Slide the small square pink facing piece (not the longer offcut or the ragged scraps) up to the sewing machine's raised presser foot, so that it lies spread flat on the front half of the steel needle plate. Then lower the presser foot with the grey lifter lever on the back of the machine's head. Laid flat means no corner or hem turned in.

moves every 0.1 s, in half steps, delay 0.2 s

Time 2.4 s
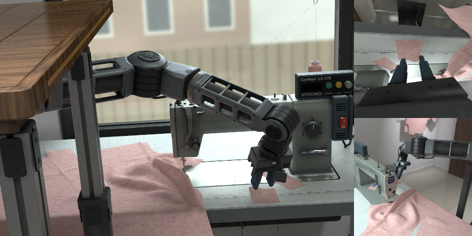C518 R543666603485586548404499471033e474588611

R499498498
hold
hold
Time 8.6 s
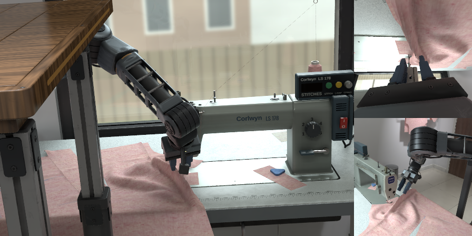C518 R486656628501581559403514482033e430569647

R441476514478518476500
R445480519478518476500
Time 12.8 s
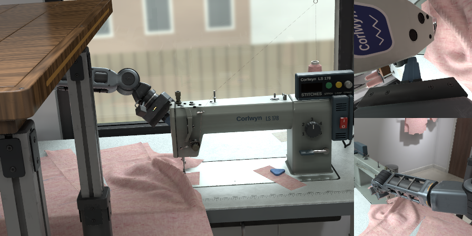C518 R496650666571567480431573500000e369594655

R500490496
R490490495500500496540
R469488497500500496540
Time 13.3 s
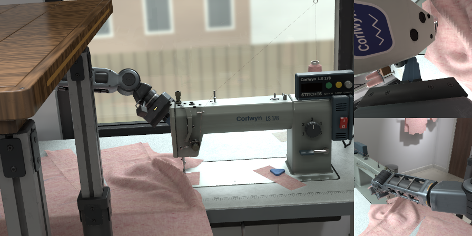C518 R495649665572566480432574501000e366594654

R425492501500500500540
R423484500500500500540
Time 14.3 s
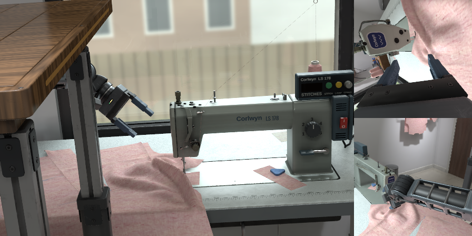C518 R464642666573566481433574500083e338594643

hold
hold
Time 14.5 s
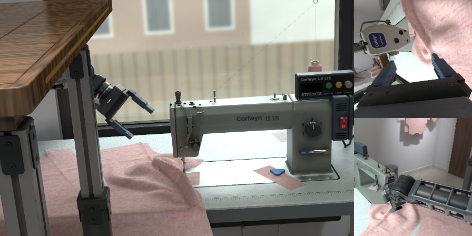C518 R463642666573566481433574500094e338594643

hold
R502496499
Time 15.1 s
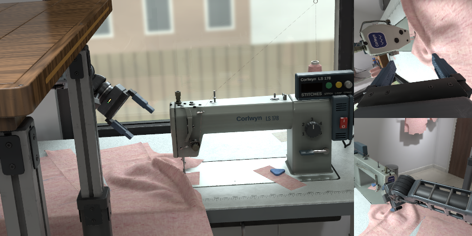C518 R463642667573566481433574500094e338594643

hold
hold
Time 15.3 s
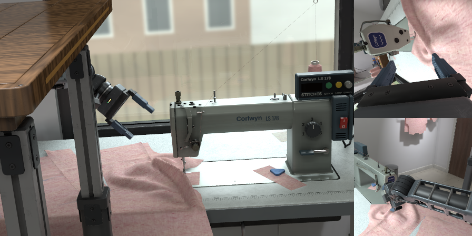C518 R463642667573566481433574500094e338594643

done
